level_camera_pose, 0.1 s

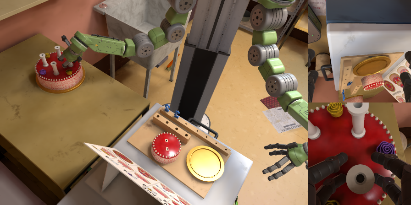R -374 879 986, -45 81 39, 63 -2 77, 33, tips 19 -25 147, 18 25 147, -18 25 146, -18 -29 147. L 566 875 443, -58 81 6, -43 -25 -87, 126, tips 19 74 146, 18 -74 146, -18 -74 146, -18 74 146. Base. Camera 990, 7 77 64, 100 -10 0
R406720496455581539563498577033t500500500i500500500m500500500r500500500 L641719361442581506457475413126t500500500i500500500m500500500r500500500 B500500500

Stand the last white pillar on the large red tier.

R406712496455581539563498577033r500502500 Lm500501500r500499500
